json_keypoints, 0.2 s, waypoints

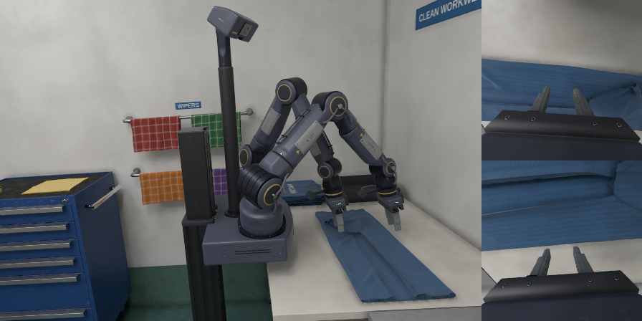R 550 -41 896, 21 -3 -98, 0 100 -3, 45. L 352 -26 897, 14 -2 -99, 0 100 -2, 45. Base. Camera 31 -1139 1420, -2 98 -22, 100 1 -7
{"right": {"points": [524.3, -38.1, 1013.4, 550.0, -73.5, 897.1, 550.0, -8.7, 895.4]}, "left": {"points": [334.9, -23.4, 1015.3, 352.0, 6.9, 895.9, 352.1, -58.5, 897.2]}, "base": [0.0, 0.0, 0.000]}

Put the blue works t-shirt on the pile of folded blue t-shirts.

{"right": {"points": [523.3, -85.1, 1014.0, 547.2, -119.3, 896.9, 547.3, -54.5, 896.0]}, "left": {"points": [333.6, -71.5, 1015.6, 351.0, -40.3, 896.5, 350.6, -105.7, 897.3]}, "base": [0.0, -0.3, 0.000]}
